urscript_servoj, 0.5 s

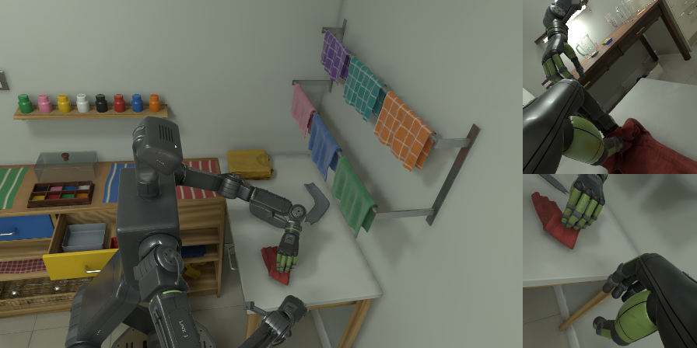R joints 51 80 -73 118 85 -23 -14, 429 -250 265, 18 18 -97, 68 68 26, 34, tips 15 22 124, 22 71 125, 4 71 125, -13 72 122, -28 74 109. L joints 61 12 -67 50 121 -83 -95, 469 -23 221, -21 -36 -91, 44 79 -42, 3, tips 14 -31 125, 17 -50 125, 4 -49 126, -13 -47 122, -28 -49 109. Torso joints 426. Base. Camera 68 -898 1383, 25 76 -60, 97 -24 10
servoj([0.8929, 1.3999, -1.2681, 2.0649, 1.4825, -0.4050, -0.2396]) # right
rq_move(165) # right
set_thumb([0.015, 0.022, 0.124]) # right
set_index([0.022, 0.071, 0.125]) # right
set_middle([0.004, 0.071, 0.125]) # right
set_ring([-0.013, 0.072, 0.122]) # right
set_little([-0.028, 0.074, 0.109]) # right
servoj([1.0560, 0.2182, -1.1777, 0.8687, 2.1064, -1.4455, -1.6495]) # left
rq_move(247) # left
set_thumb([0.014, -0.031, 0.125]) # left
set_index([0.017, -0.050, 0.125]) # left
set_middle([0.004, -0.049, 0.126]) # left
set_ring([-0.013, -0.047, 0.122]) # left
set_little([-0.028, -0.049, 0.109]) # left
set_torso([0.426])
set_base([0.000, 0.000, 0.0000])

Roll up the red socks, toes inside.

servoj([0.8921, 1.3998, -1.2685, 2.0637, 1.4837, -0.4040, -0.2418]) # right
rq_move(164) # right
set_index([0.021, 0.071, 0.125]) # right
set_ring([-0.013, 0.072, 0.121]) # right
set_little([-0.027, 0.073, 0.109]) # right
servoj([0.9635, 0.2840, -1.1164, 0.8600, 2.2245, -1.3989, -1.7090]) # left
rq_move(255) # left
set_thumb([0.018, -0.056, 0.117]) # left
set_index([0.019, -0.036, 0.120]) # left
set_middle([0.005, -0.041, 0.122]) # left
set_little([-0.028, -0.048, 0.109]) # left
set_base([0.000, 0.000, -0.0003])
